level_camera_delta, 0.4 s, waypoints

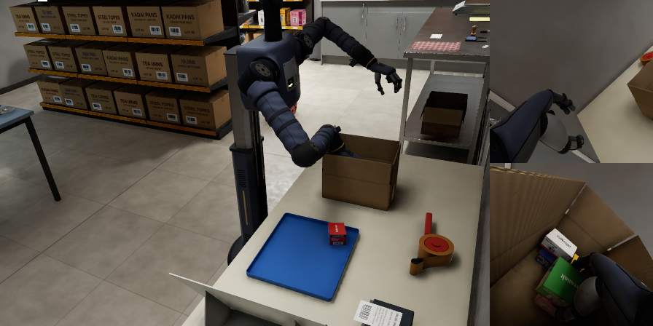R 369 937 1467, 0 100 -1, 91 0 -42, 84, tips 15 -3 125, 21 96 126, 4 96 125, -13 97 122, -28 96 107. L 581 674 1733, 25 94 -23, -71 34 62, 50, tips 15 -14 125, 24 -79 125, 6 -79 125, -10 -40 66, -21 -39 60. Base. Camera 1786, -4 49 87, 100 9 0

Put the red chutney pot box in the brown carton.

R512341484499495500501t500499500i500500500m500500500r500500500l499502499 L500500500500500500501t500500500i500500500l500500500 B500500500
